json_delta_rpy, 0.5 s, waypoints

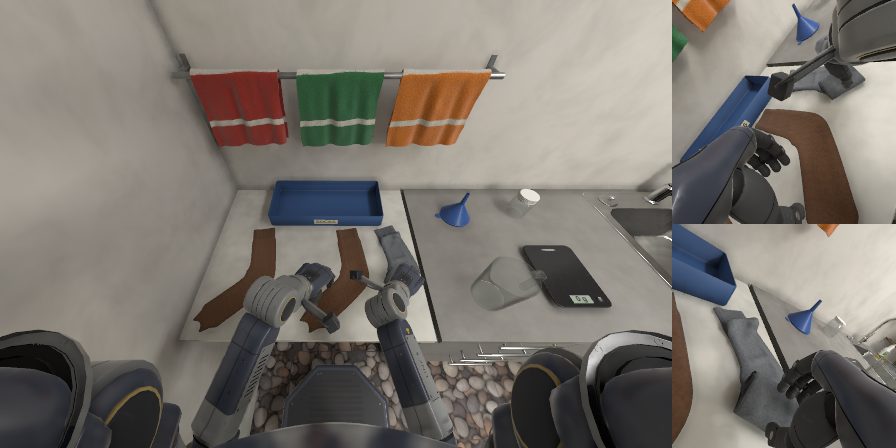R 391 -194 332, 19 -15 -97, 76 -61 24, 36, tips 15 21 124, 21 73 125, 4 72 126, -13 73 122, -28 75 109. L 330 40 401, 0 0 -100, -87 50 0, 46, tips 15 -16 124, 21 -77 125, 4 -77 125, -12 -78 122, -28 -80 109. Base. Head 0 52. Camera 107 0 985, 62 0 -79, 0 -100 0

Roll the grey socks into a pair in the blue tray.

{"right": {"position": {"x": -0.3, "y": 0.2, "z": -29.0}, "grip": 0.39, "thumb": {"thumb_x": 0.1, "thumb_y": -0.6, "thumb_z": 0.0}, "index": {"index_x": 0.0, "index_y": 0.4, "index_z": 0.0}, "ring": {"ring_x": 0.0, "ring_y": 0.3, "ring_z": 0.0}, "little": {"little_x": 0.1, "little_y": -0.1, "little_z": 0.0}}, "left": {"position": {"x": 0.2, "y": -0.2, "z": 0.0}, "thumb": {"thumb_x": -0.1, "thumb_y": -0.2, "thumb_z": 0.0}, "index": {"index_x": 0.2, "index_y": -0.1, "index_z": -0.4}, "middle": {"middle_x": 0.0, "middle_y": -0.1, "middle_z": -0.7}, "ring": {"ring_x": 0.1, "ring_y": 0.4, "ring_z": -0.1}, "little": {"little_x": 0.5, "little_y": 0.6, "little_z": -0.6}}, "base": {"forward": 0.0, "left": -0.2, "turn_left": 0.0}}
